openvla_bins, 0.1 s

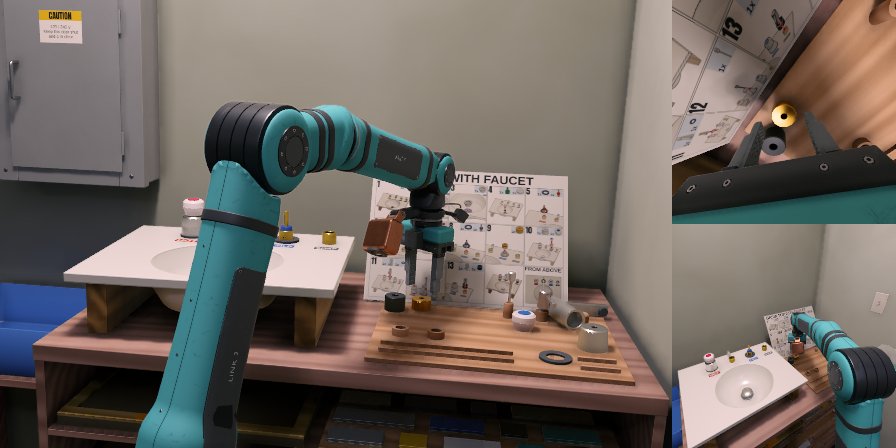R 175 119 1581, -3 98 21, 66 18 -73, 56. Base. Camera 1328, 3 -98 -21

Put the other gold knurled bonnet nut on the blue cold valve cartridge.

128 132 129 128 128 128 130 128 128 128
